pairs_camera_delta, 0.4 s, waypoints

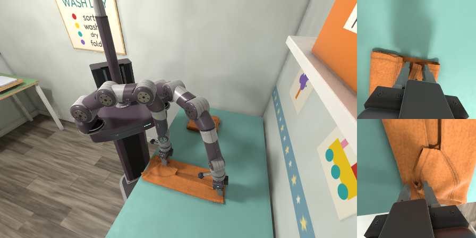R -77 261 1029, 0 78 63, -31 60 -74, 37. L 227 383 890, 22 80 56, -31 60 -74, 36. Base. Camera 1662, 0 -78 -63

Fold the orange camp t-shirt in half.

R: position x=-1 y=-23 z=-14 rotation rx=-0.1 ry=-1.9 rz=-1.4 grip=+9 | L: position x=+0 y=-24 z=-7 rotation rx=+0.1 ry=+2.0 rz=+1.3 grip=+11 | base forward=+0 left=+0 turn_left=+0.0
